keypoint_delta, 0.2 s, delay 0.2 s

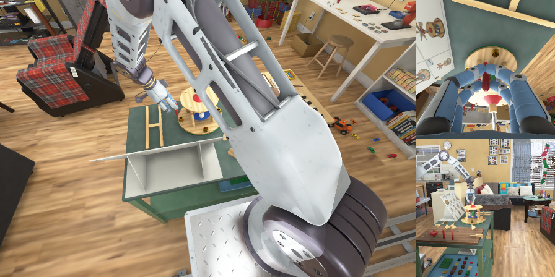R -166 532 541, 34 93 16, -42 1 91, 0, tips 18 -6 146, 18 7 146, -18 13 146, -18 -13 146. Base. Camera 703, 0 82 57, 100 0 0

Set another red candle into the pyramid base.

R499556530496501506494501505t500502499i500497499m500495498r500505498 B500500500
